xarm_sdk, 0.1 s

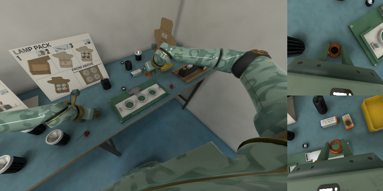R 629 -221 107, 56 13 -82, 22 -98 0, 37. L 496 146 27, 45 -26 -86, -49 -87 0, 36. Base. Camera 166 -25 497, 58 -20 -79, -33 -94 0
right.set_servo_cartesian([628.9, -220.7, 107.4, 179.9, -35.3, 12.6])
right.set_gripper_position(285)
left.set_servo_cartesian([495.7, 146.1, 27.2, -179.9, -31.2, -29.7])
left.set_gripper_position(282)
base.move(0.0, 0.0, 0.0)

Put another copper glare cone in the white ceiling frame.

right.set_servo_cartesian([628.9, -220.8, 107.5, 179.9, -35.3, 12.6])
right.set_gripper_position(243)
left.set_servo_cartesian([495.9, 145.5, 30.5, -179.9, -31.3, -29.7])
left.set_gripper_position(235)
base.move(0.1, 0.0, 0.0)
